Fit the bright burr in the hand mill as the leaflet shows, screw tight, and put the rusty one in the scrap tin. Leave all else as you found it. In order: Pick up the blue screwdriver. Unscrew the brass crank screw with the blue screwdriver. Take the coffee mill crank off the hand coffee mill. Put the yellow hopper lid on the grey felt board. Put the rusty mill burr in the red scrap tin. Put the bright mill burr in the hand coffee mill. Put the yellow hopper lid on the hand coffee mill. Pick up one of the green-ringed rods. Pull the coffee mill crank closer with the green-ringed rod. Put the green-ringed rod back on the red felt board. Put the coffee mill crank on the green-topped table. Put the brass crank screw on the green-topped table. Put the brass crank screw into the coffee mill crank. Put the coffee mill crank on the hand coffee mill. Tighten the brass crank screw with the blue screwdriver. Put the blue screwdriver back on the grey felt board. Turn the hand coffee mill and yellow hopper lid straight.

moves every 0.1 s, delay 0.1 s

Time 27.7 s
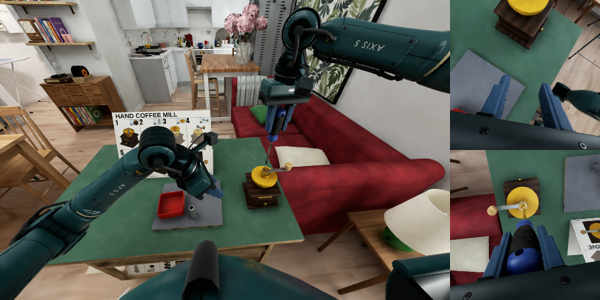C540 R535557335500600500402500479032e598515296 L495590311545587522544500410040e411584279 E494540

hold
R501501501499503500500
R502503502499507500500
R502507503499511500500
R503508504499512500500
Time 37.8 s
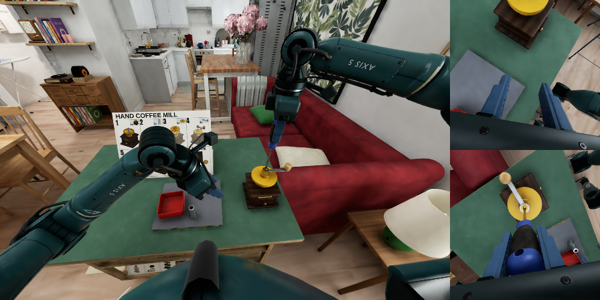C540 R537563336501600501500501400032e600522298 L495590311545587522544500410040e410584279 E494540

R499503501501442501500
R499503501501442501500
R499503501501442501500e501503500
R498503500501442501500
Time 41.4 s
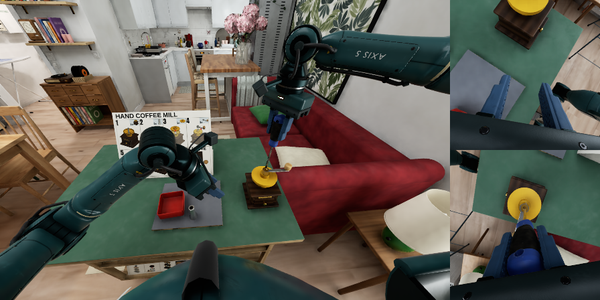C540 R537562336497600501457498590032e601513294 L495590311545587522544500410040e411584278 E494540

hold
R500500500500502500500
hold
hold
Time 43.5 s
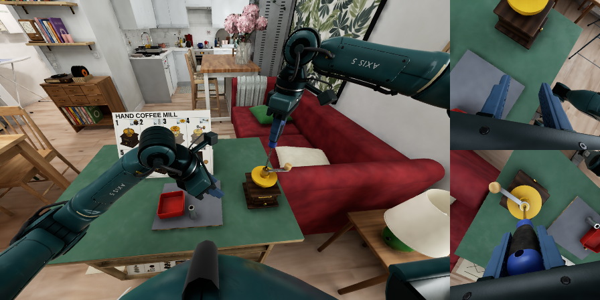C540 R537563336498600501460500408032e601521297 L495590311545587522544500410040e411584279 E494540

R500503501503442500500
R500503501503442500500
R499503502502442500500
R499503502503442500500e500504501
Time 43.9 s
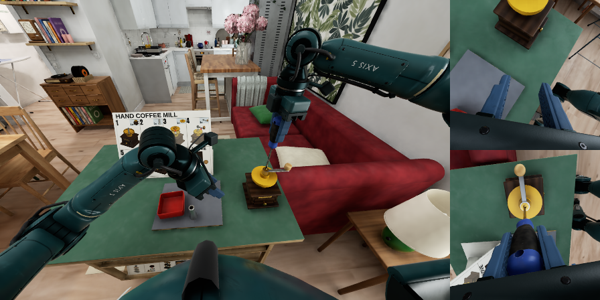C540 R537563336498600501541502409032e601523297 L495590311545587522544500410040e410584279 E494540

R499503501503442500500
R499503501503442500500
R499503502503442500500
R498503502502442500500
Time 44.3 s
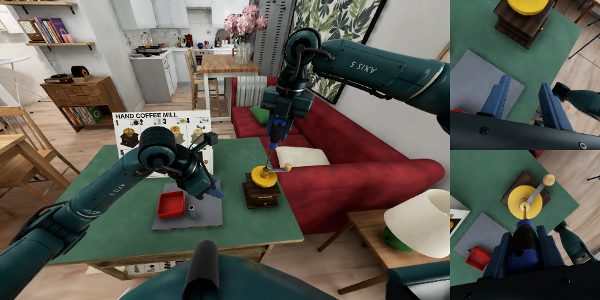C540 R537563336498600501595502469032e601525298 L495590311545587522544500410040e410584279 E494540

R498503502502442501500e501504500
R498503501502442501500
R498503501502446501500
R498500501502465501500
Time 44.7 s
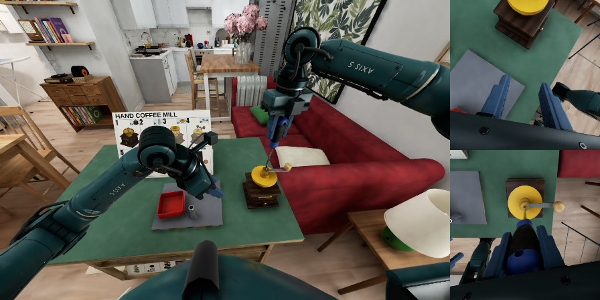C540 R537563336499600500588501548032e600526298 L495590311545587522544500410040e410584279 E494540

R499497501501490502500
R499496500500521502500
R498496500500544502500
R499498500499555502500e502493497
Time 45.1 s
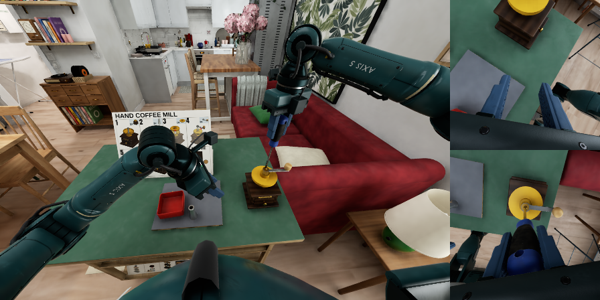C540 R537562336497600501596502529032e601526298 L495590311545587522544500410040e411584279 E494540

R500500500498557501500
R500500500498557501500
R500500500498557501500
R500499500498557501500e501494498
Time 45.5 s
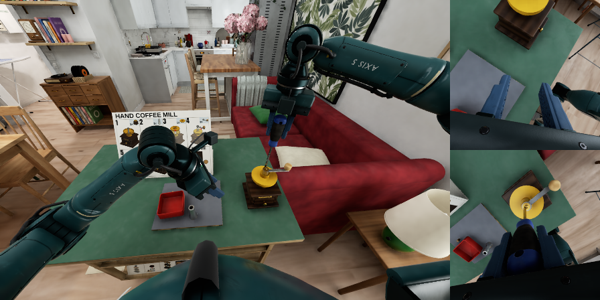C540 R537562336497600501586503449032e601524297 L495590311545587522544500410040e411584279 E494540

R500499500498557501500
R500500500498557501500
R500500500498557501500
R500500500498557501500e500493498
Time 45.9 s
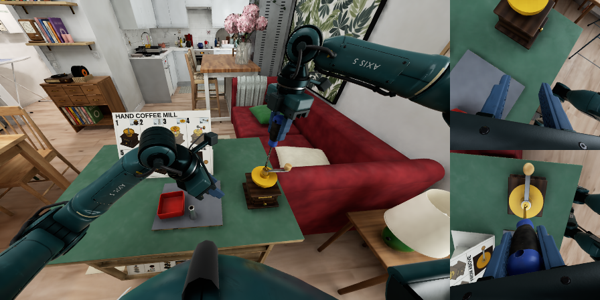C540 R537562336497600501520502402032e601522297 L495590311545587522544500410040e410584278 E494540

R500499500498557501500
R500500500498557501500
R500500500498557500500
R500500500498557500500e499492498
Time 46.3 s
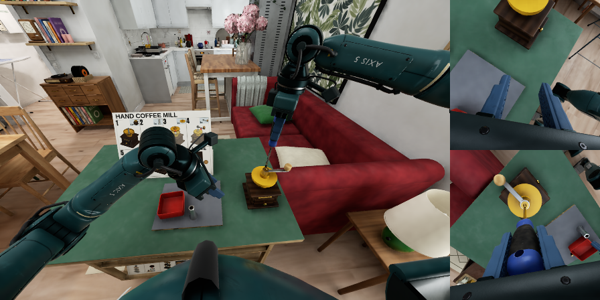C540 R537562336497600501441500419032e601520296 L495590311545587522544500410040e410584278 E494540

R500499500498557501500
R500499500499557501500
R500500500498557501500
R500500500498557501500e498492498
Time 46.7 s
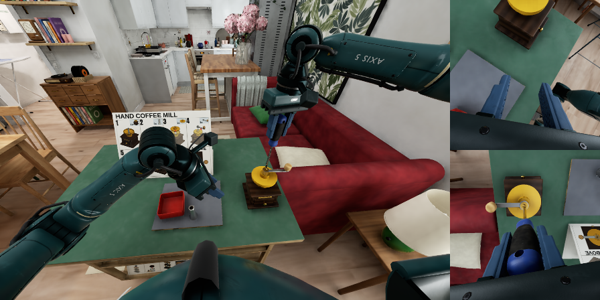C540 R537562336498600502401498489032e601517295 L495590311545587522544500410040e410584278 E494540

R500500500498558501500
R500499500498558500500
R500499500498557501500
R500500500498557501500
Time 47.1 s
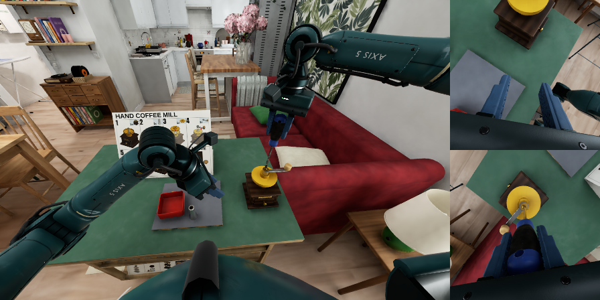C540 R537562336498600501426498567032e601514294 L495590311545587522544500410040e411584279 E494540

R500500500498553501500e499492497
R500500500499534500500
R500499500500513500500
hold
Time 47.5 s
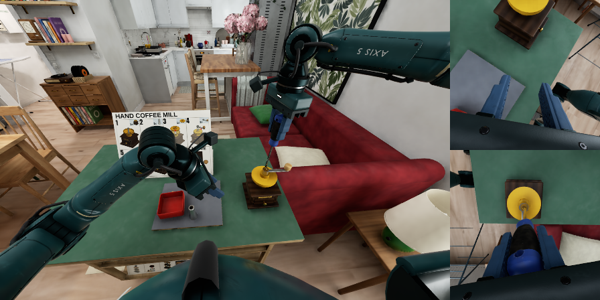C540 R537562336498600501468498595032e600512293 L495590311545587522544500410040e411584279 E494540

hold
R501500499
R502501499
R501504499
R500506500500497500500
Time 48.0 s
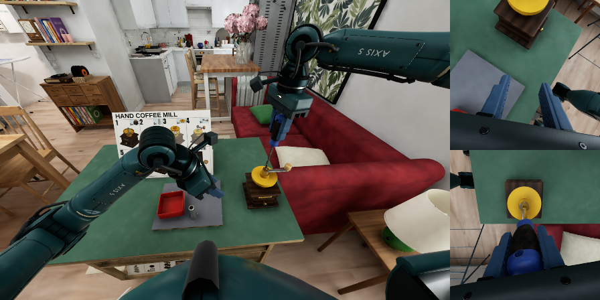C540 R537562336498600501468498595032e601512293 L495590311545587522544500410040e411584279 E494540

R500505500501477500500
R500504500502456500500
R500503501502445500500
R500503501502443499500e502506501
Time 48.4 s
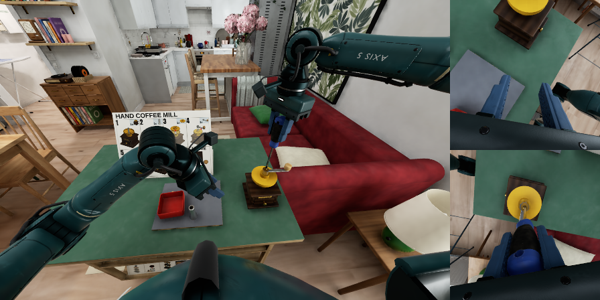C540 R537563336498600502432497573032e601515294 L495590311545587522544500410040e411584279 E494540

R500503501503442499500
R500503501503442500500
R500503501503442500500
R499503501503442500500
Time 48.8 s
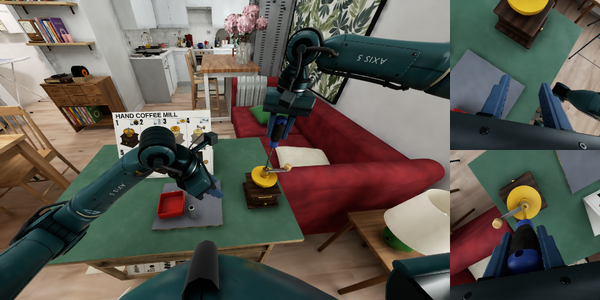C540 R538563336497600502400497499032e602517295 L495590311545587522544500410040e411584279 E494540

R499503501504442500500e503506500
R499503501504443500500
R499503501503443501500
R499503502503442501500
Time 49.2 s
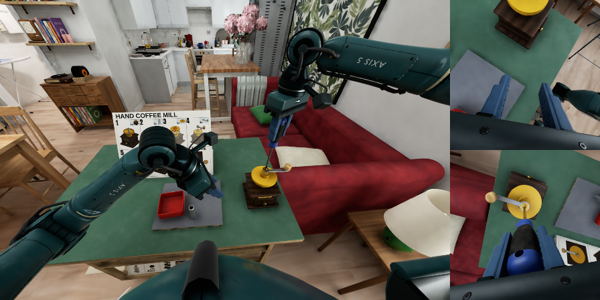C540 R537563336496600502433499425032e602520295 L495590311545587522544500410040e410584279 E494540

R499503501503442501500e502506500
R499503501503442501500
R498503501503442500500
R498503501503442500500
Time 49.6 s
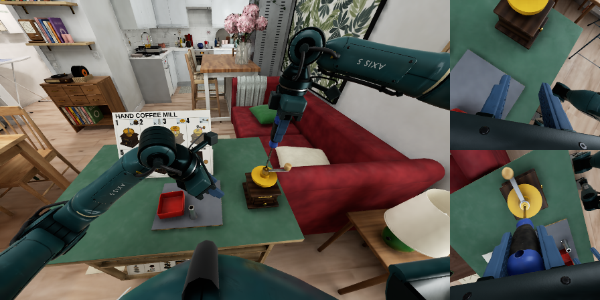C540 R538563336495600501511502401032e602522296 L495590311545587522544500410040e410584279 E494540

R499503501503442501500e501505501
R499503501503442501500
R499503501503442501500
R498503501503443501500
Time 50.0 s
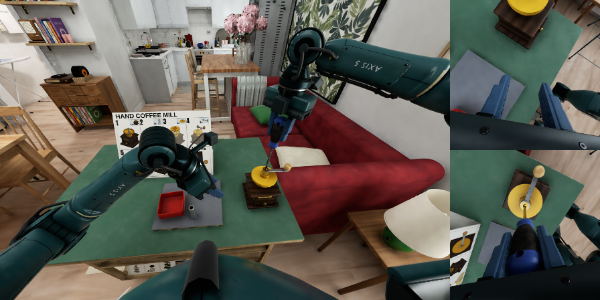C540 R538563336496600500581503441032e602524297 L495590311545587522544500410040e410584279 E494540

R498503501503443501500
R498503501503442501500e500505501
R498503501503442501500
R498503501502446501500
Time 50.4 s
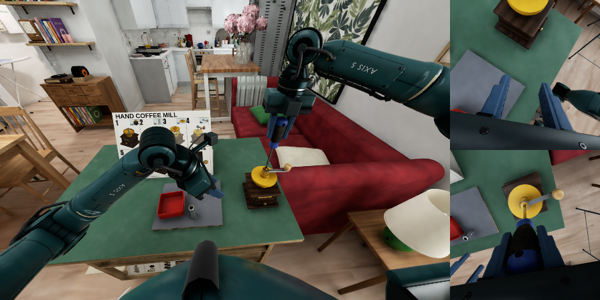C540 R538563336497600499598503520032e601526298 L495590311545587522544500410040e410584279 E494540

R498500500501465501500
R498497500500490502500
R498496500499520502500
R498496500499543502500e502493497
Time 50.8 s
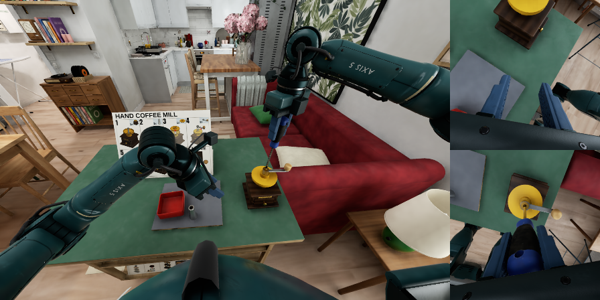C540 R538562336498600499585503553032e601526298 L495590311545587522544500410040e410584278 E494540

R499498500498555502500e503492496
R500499500498557501500
R500500500497557501500
R500500500497557501500
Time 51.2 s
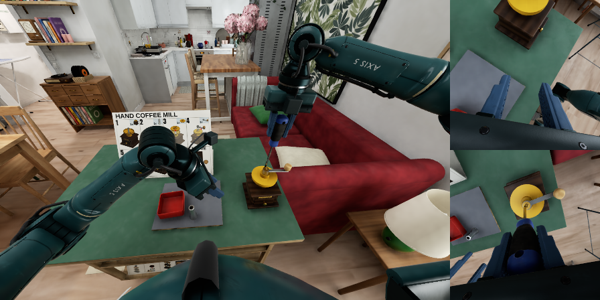C540 R537562336495600500597505478032e602524297 L495590311545587522544500410040e410584279 E494540

R500500500497557501500
R500499500498557501500e501492497
R500499500498557501500
R500500500497557501500
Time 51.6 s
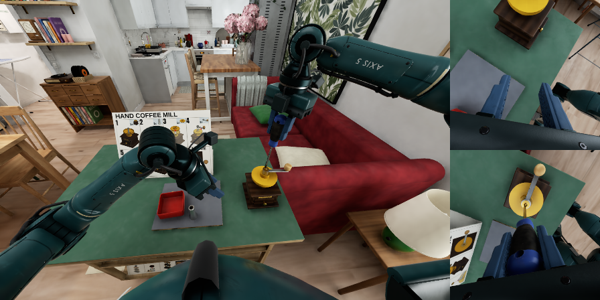C540 R537562336494600501549504413032e603522295 L495590311545587522544500410040e411584279 E494540

R500501500497557501500
R500500501497557501500
R500499500497557501500e500491497
R500499500497557501500
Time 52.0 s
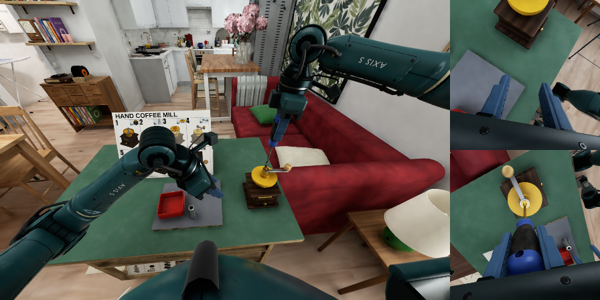C540 R537562336494600502469500405032e603520295 L495590311545587522544500410040e411584278 E494540

R500500500497557500500
R500500500497557500500
R501500500497557500500
R501499500498557501500e499492498
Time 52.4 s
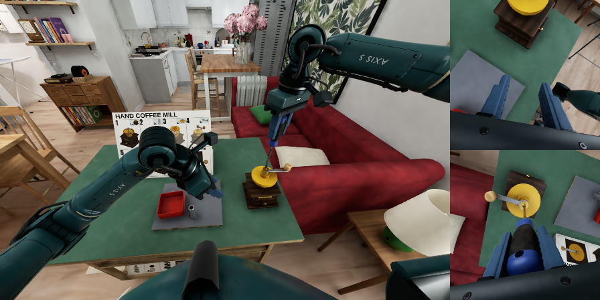C540 R537562336496600502409497459032e602517294 L495590311545587522544500410040e411584278 E494540

R500499500498557501500
R500500500497557501500
R500500500497558501500
R500500500497558501500e497491498
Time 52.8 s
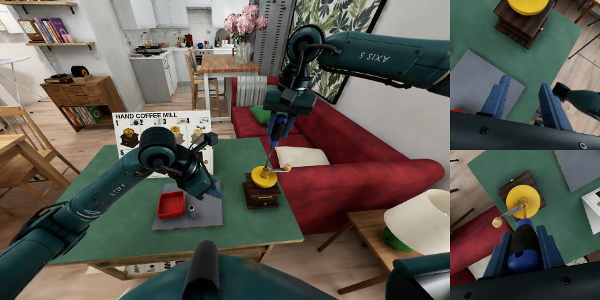C540 R538562336497600502408496540032e602515294 L495590311545587522544500410040e410584278 E494540

R500500499497557500500
R500499499497553500500
R500499500499534500500
R500500500499513501500
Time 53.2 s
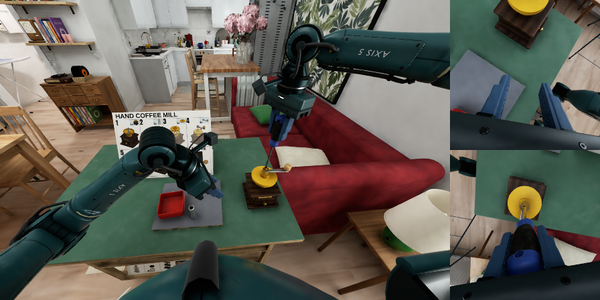C540 R538562336498600501463499593032e601512293 L495590311545587522544500410040e411584278 E494540

R500500500
R500500500500500500500
hold
hold
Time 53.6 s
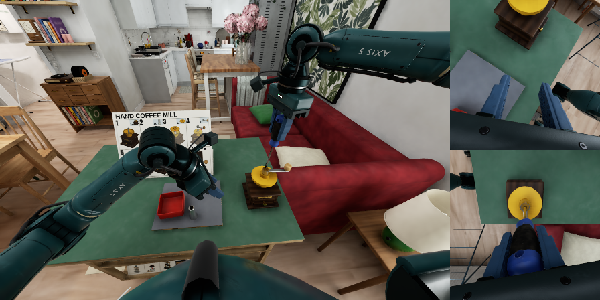C540 R537562336498600501468499595032e601512293 L495590311545587522544500410040e410584278 E494540

R502499501
R503500501
R503503501
R501506500500497500500
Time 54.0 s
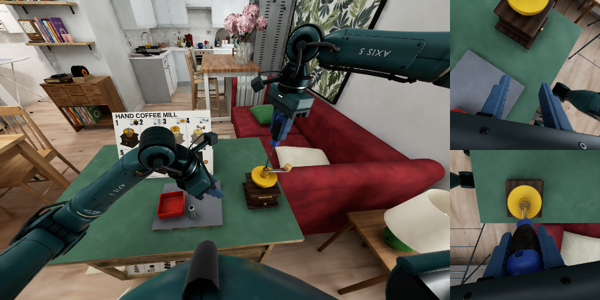C540 R538562336498600501468499595032e601512293 L495590311545587522544500410040e410584278 E494540

R500504500501477500500
R500503501503456499500
R500502501504445499500e503505500
R500502501504443499500
